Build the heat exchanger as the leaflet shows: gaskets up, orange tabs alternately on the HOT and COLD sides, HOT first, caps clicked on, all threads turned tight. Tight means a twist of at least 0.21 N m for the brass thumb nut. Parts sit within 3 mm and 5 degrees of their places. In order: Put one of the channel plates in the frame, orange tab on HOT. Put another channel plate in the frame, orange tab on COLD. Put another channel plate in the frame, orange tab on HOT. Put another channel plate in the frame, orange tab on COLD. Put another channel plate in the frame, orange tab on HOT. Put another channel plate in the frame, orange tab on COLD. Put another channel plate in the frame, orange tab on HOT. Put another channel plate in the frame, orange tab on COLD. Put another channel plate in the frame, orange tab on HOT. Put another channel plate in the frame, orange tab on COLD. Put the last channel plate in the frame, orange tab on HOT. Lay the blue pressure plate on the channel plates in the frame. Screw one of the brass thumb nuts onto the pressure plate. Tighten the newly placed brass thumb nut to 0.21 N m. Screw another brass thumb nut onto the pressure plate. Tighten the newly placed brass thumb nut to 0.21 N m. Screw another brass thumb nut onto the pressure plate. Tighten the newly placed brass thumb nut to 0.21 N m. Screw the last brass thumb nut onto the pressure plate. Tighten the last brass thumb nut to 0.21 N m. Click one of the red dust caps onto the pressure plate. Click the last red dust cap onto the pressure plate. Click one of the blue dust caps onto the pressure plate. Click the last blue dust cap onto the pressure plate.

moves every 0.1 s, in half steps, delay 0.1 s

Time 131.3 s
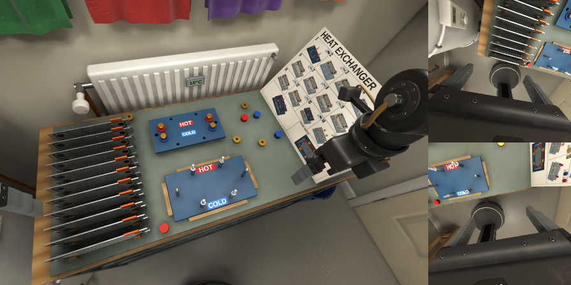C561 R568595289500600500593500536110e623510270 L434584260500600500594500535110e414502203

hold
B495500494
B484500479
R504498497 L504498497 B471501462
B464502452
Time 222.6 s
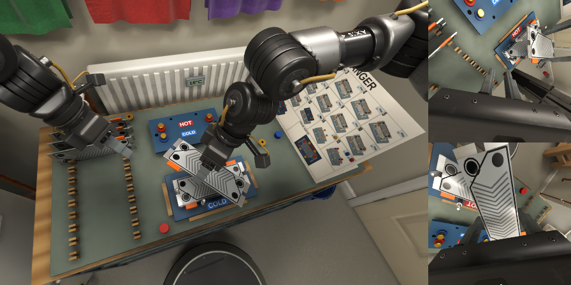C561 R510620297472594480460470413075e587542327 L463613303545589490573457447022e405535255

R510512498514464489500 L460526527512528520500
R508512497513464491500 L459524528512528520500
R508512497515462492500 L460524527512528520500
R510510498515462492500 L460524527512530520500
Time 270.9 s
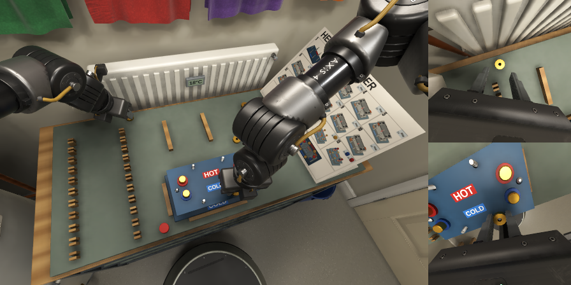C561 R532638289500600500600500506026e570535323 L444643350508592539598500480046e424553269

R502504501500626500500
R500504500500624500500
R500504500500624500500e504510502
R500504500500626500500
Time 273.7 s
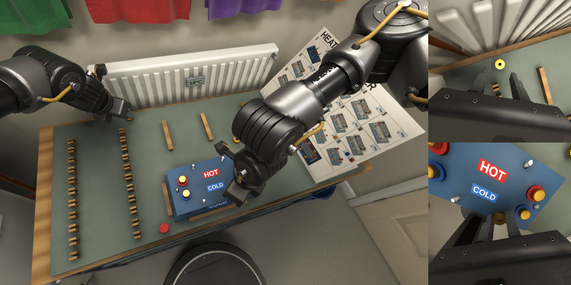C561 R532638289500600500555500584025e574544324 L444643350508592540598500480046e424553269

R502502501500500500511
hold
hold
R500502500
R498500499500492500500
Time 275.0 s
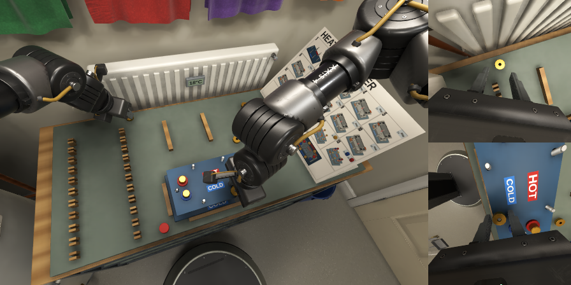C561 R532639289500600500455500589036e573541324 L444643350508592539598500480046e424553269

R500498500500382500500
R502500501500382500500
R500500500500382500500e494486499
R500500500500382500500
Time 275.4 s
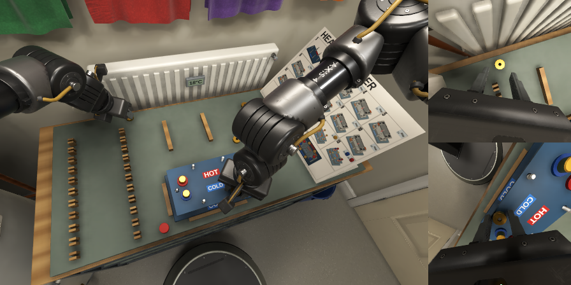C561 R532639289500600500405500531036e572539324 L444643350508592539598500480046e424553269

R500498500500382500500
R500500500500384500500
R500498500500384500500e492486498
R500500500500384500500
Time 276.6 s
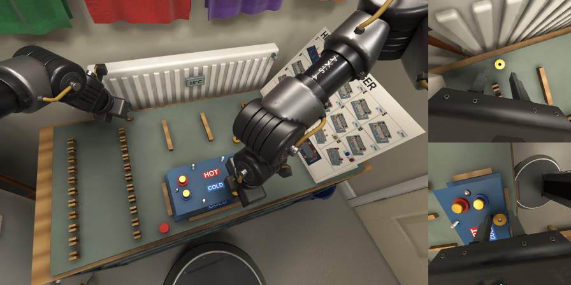C561 R532638289500600500545500411036e567532322 L444643350508592539598500480046e424553269

R500498500499382502500e491486495
R501500498500382500500
R500500500500384500500
R500500500500390500500
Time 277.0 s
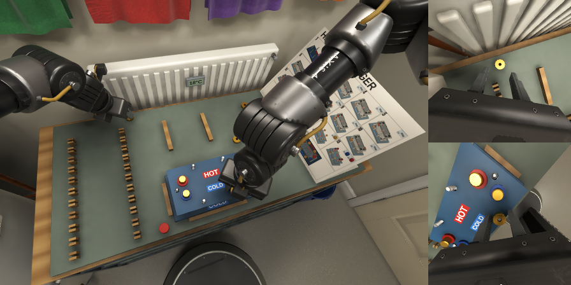C561 R532638289500600500595500469036e565528322 L444643350508592539598500480046e424553269

R500500500500426500500
R500500500500468500500
hold
R500500500500500500464
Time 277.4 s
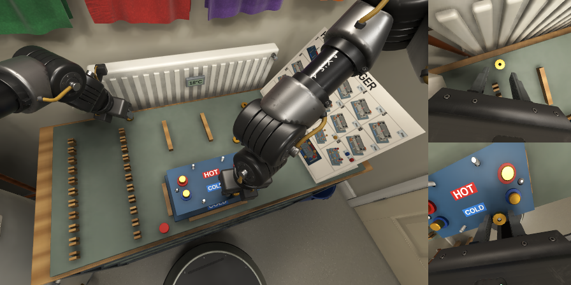C561 R532638289500600500598500521036e564528321 L444643350508592539598500480046e424553269

hold
hold
hold
R502498501500508500500
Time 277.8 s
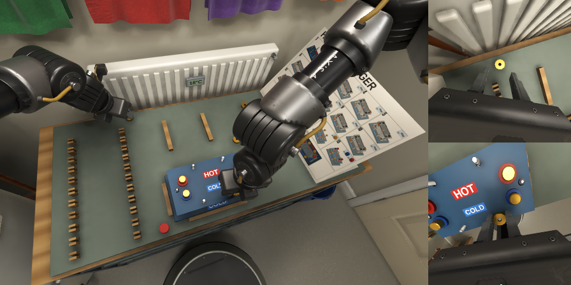C561 R532638289500600500598500521025e564528321 L444643350508592539598500480046e424553269

R502500501500544500500
R502500501500586500500e505504503
R502500501500612500500
R500500500500620500500
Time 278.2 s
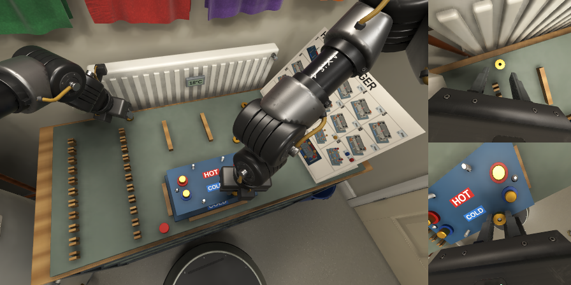C561 R532638289500600500600500494025e565528321 L444643350508592539598500480046e424553269

R500500500500620500500
R500500500500620500500e507508504
R500500500500618500500
R500500500500620500500
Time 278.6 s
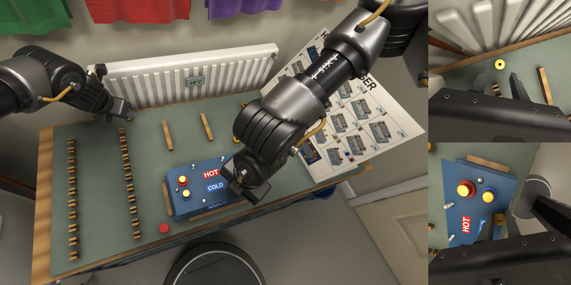C561 R532638289500600500565500424025e567531322 L444643350508592539598500480046e424553269

R500500500500620500500
R500500500500620500500
R500500500500620500500e508508502 Le499500502
R500500500500620500500
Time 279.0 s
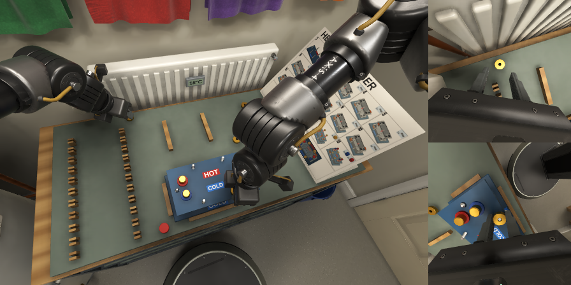C561 R532638289500600500491500400025e568534323 L444643350508592539598500480046e424553269

R500500500500620500500
R502500501500620500500
R502500501500620500500e507508504
R502500501500620500500
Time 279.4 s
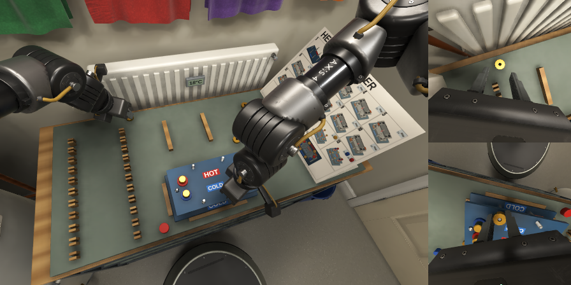C561 R532638289500600500422500437025e570536323 L444643350508592539598500480046e424553269

R502500501500620500500
R502500501500620500500
R502500501500620500500e504512500
R502500501500620500500
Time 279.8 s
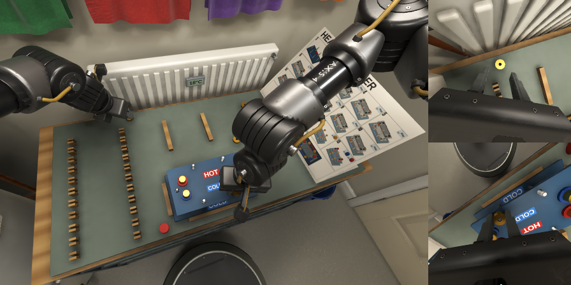C561 R532638289500600500401500512025e571538324 L444643350508592539598500480046e424553269

R502500501500620500500
R502500501500620500500
R502500501500620500500e504510500
R502500501500620500500
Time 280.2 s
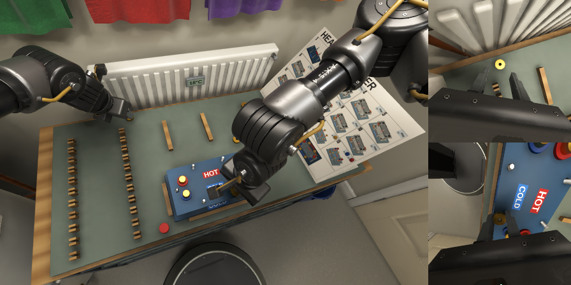C561 R532639289500600500440500580025e573541324 L444643350508592539598500480046e424553269

R502500501500620500500
R502500501500620500500e504510500
R502500501500620500500
R502500501500612500500
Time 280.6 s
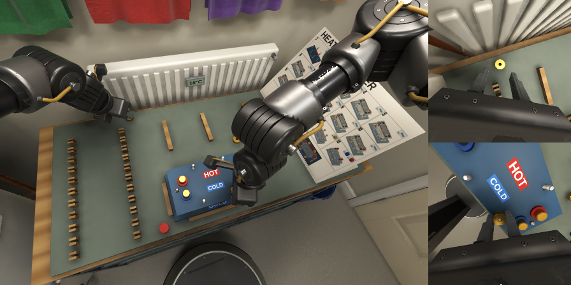C561 R532639289500600500516500599025e574543324 L444643350508592539598500480046e424553269

R502500501500576500500
hold
hold
R502500501500500500500
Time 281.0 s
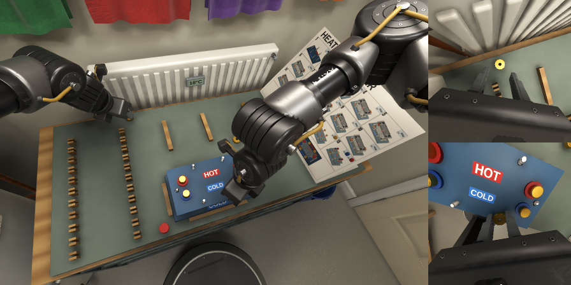C561 R532639289500600500564500577025e574545324 L444643350508592539598500480046e424553269

hold
R502500501500500500511
hold
hold
hold
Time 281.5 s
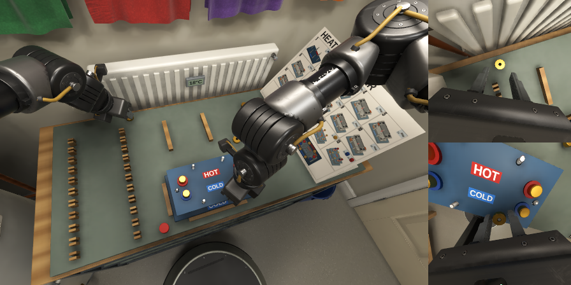C561 R532639289500600500564500576036e575545324 L444643350508592539598500480046e424553269

R499498497500476500500
R499498497500434500500e494490499
R501500498500398500500
R500500500500384500500e492486498
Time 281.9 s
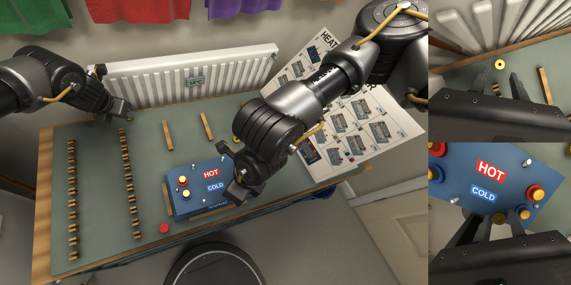C561 R532638289500600500550500587036e574544324 L444643350508592539598500480046e424553269

R500500500500384500500
R500498500500384500500
R500500500500384500500e494488499
R500500500500382500500
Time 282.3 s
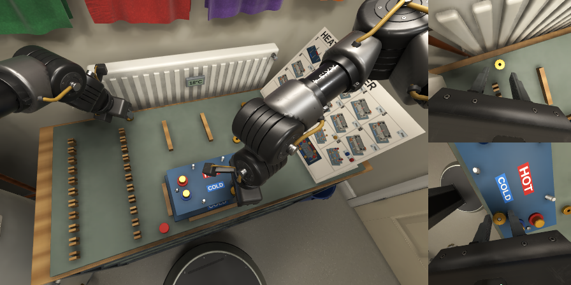C561 R532638289500600500475500597036e573542324 L444643350508592539598500480046e424553269

R500500500500382500500
R500498500500382500500e494486499
R500500500500384500500
R500500500500384500500e494484499
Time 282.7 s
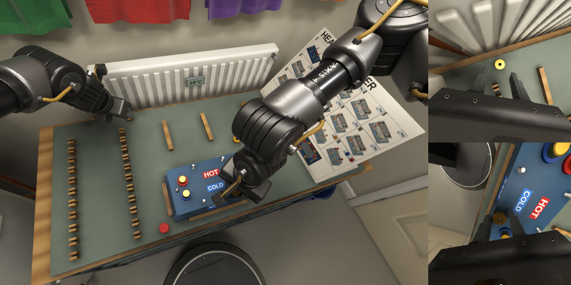C561 R532638289500600500414500550036e572540324 L444643350508592539598500480046e424553269

R501500498500382500500
R500500500500382500500
R500500500500382500500e492486498
R500498500499382502500
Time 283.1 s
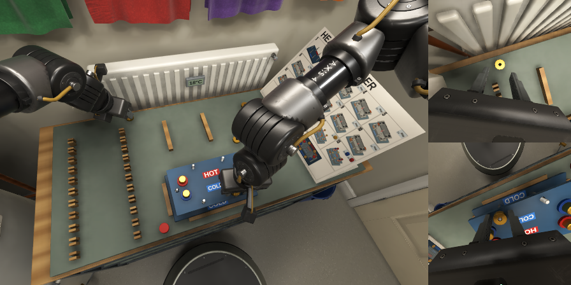C561 R532639289501600500403501475036e570537323 L444643350508592539598500480046e424553269

R500498500499382502500
R501500498500384500500
R500500500500382500500e487482495
R500500500500384500500
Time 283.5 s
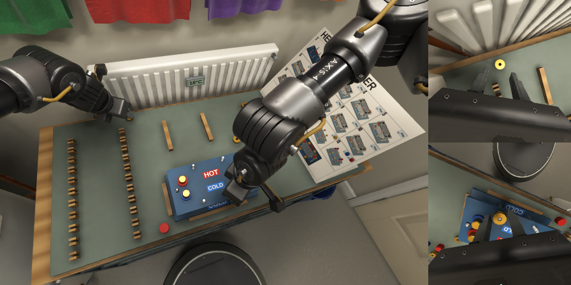C561 R532638289500600500450500414036e569535323 L444643350508592539598500480046e424553269

R500500500500384500500
R501500498500382500500
R500500500500382500500
R500498500500382500500e491488495
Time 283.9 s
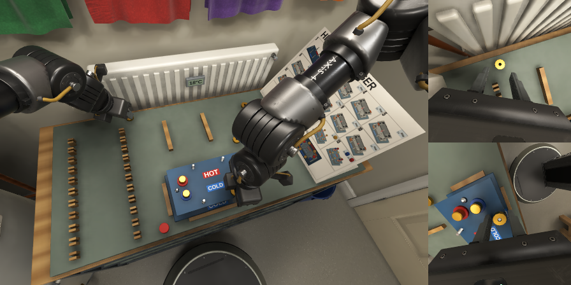C561 R532639289500600500525500403036e567532322 L444643350508592539598500480046e424553269

R500500500500384500500
R500500500500382500500e493486496
R500498500500382500500
R502500501500382500500e489486495
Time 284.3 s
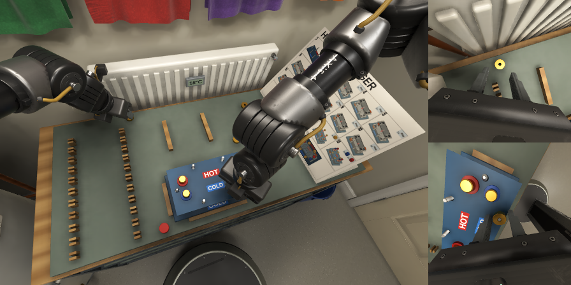C561 R532639289500600500586500449036e566530322 L444643350508592539598500480046e424553269

R501500498500408500500
R500500500500448500500
hold
hold
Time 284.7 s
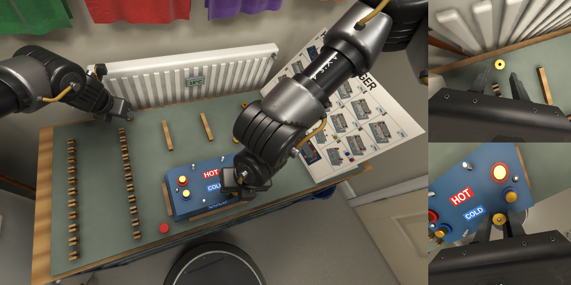C561 R532639289500600501600500508036e564528321 L444643350508592539598500480046e424553269

R500500500500502500464
hold
hold
hold
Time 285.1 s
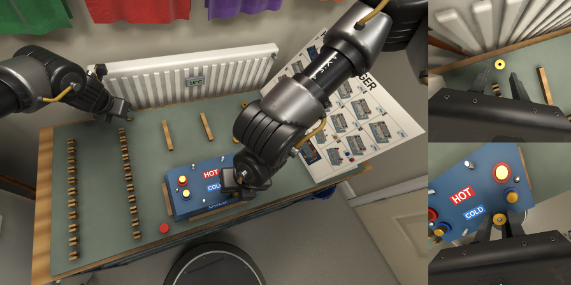C561 R532639289500600500600500509028e564528321 L444643350508592539598500480046e424553269

hold
hold
R502500501500522500500
R502500501500564500500
R502500501500600500500
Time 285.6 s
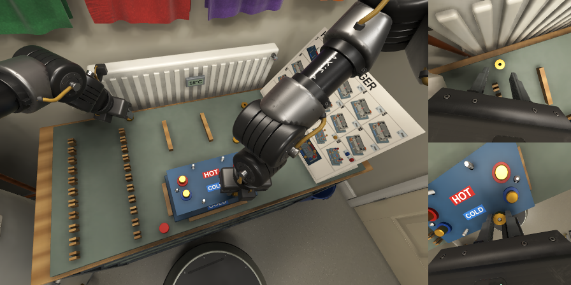C561 R532639289500600500600500505025e564528321 L444643350508592539598500480046e424553269

R502500501500614500500e507510504
R502500501500618500500
R502500501500618500500
R502500501500618500500e507512504
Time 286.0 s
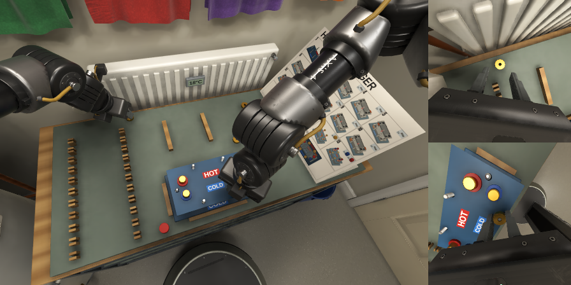C561 R532639289500600500579500439025e566530322 L444643350508592540598500480046e424553269

R502500501500618500500
R502500501500616500500
R502500501500618500500e510512503 Le499502502
R502500501500618500500
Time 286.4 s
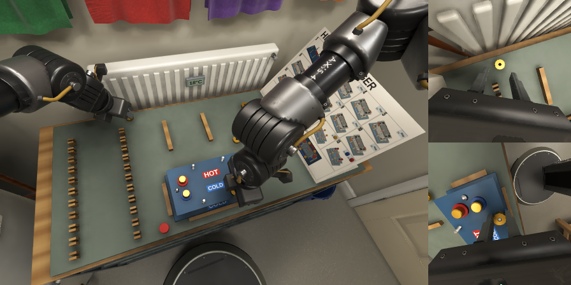C561 R532639289500600500512500401025e568533323 L444643350508592539598500480046e425552269

R502500501500618500500
R502500501500618500500e507512504
R502500501500618500500
R502500501500618500500
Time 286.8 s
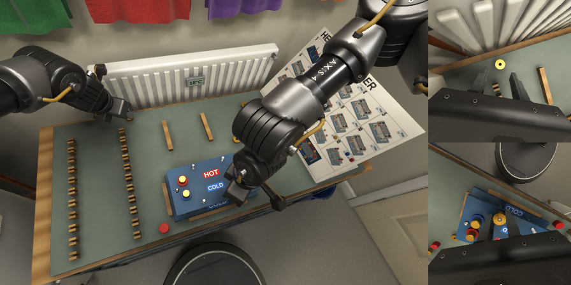C561 R532639289500600500439500421025e569535323 L444643350508592539598500480046e424552269

R502500501500616500500
R502500501500618500500e503508499
R502500501500618500500
R502500501500618500500
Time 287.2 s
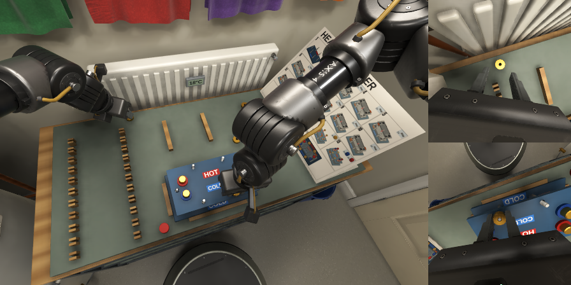C561 R532639289500600500401500487025e571538324 L444643350508592539598500480046e424553269

R502500501500618500500
R502500501500618500500
R502500501500618500500e504510500
R502500501500616500500
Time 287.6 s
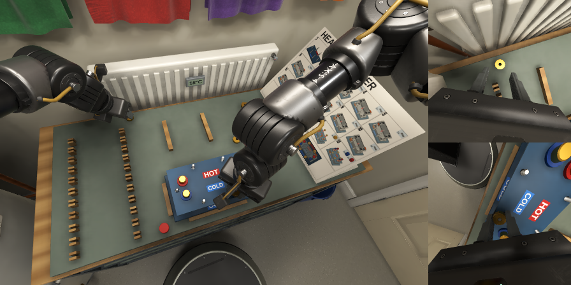C561 R532639289500600500421500562025e572540324 L444643350508592539598500480046e424553269

R502500501500616500500
R502500501500618500500e504512500
R502500501500620500500
R502500501500618500500
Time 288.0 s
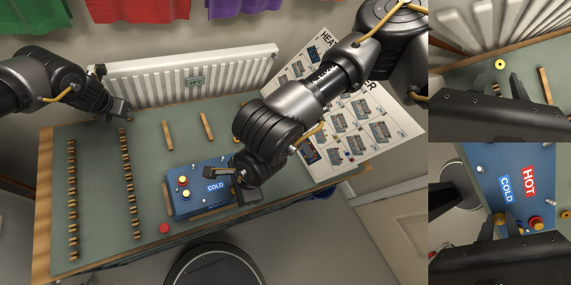C561 R532639289500600500488500599025e573543324 L444643350508592539598500480046e424553269

R502500501500618500500e504510500
R502500501500594500500
R502500501500552500500
hold
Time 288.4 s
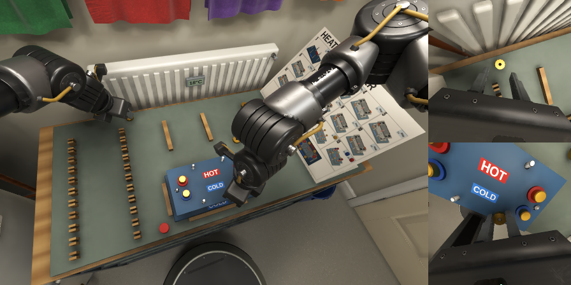C561 R532639289500600500558500581025e574545324 L444643350508592540598500480046e424553269

hold
hold
R502500501500500500511
hold
hold
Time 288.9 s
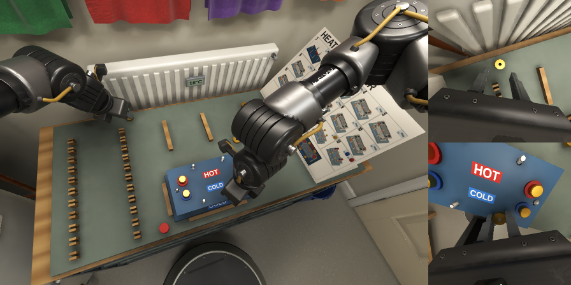C561 R532639289500600500565500576025e574545324 L444643350508592539598500480046e424553269

hold
R499498497500476500500
R499498497500434500500
R498500499500400500500e494488499
